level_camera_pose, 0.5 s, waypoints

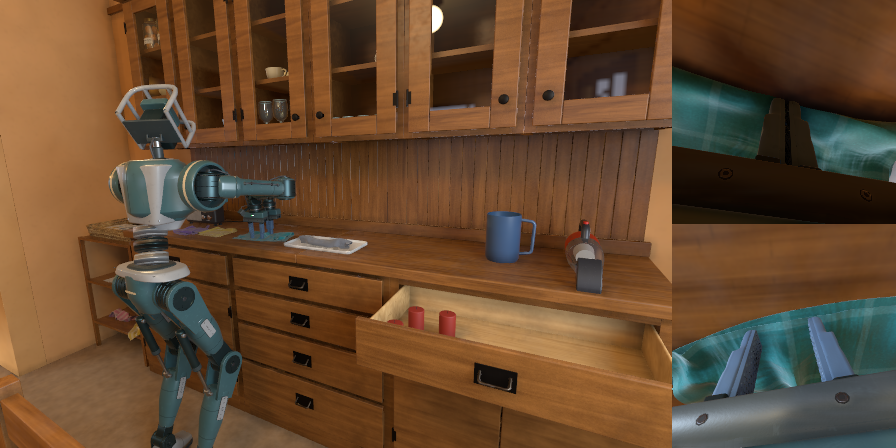R -391 393 1721, 1 100 4, -94 0 35, 44. L -348 401 1833, 0 100 0, 94 0 -35, 2. Base. Camera 599, -1 20 98, 100 3 0
R402598680501600504406500535044 L413600708500600500594500465002 B500500500

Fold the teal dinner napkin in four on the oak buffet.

R402599679504599511406500535044 L413601708500600500594500465001
